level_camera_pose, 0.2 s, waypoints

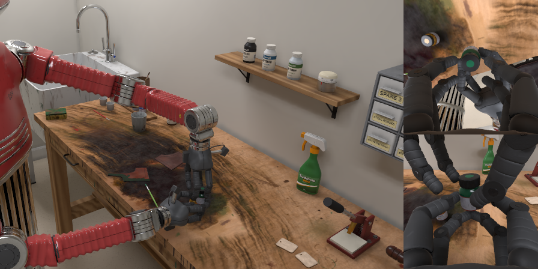R 35 770 1075, 68 17 72, 73 0 -69, 26, tips 18 -21 146, 18 21 146, -18 5 145, -18 -4 145. L 26 723 1076, 1 100 0, 30 0 -96, 40, tips 19 28 147, 18 -28 147, -18 -28 146, -18 28 147. Camera 874, 2 45 89, 100 -5 0
R509692519568517572573500431026t500500500i500500500m500500500r500500500 L506681519501600500530500404040t500500500i500500500m500500500r500500500

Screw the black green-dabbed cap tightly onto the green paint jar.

R509692519568517572573500431011t500532484i498456475m500462470r500538470 L507681519501600500538500407040
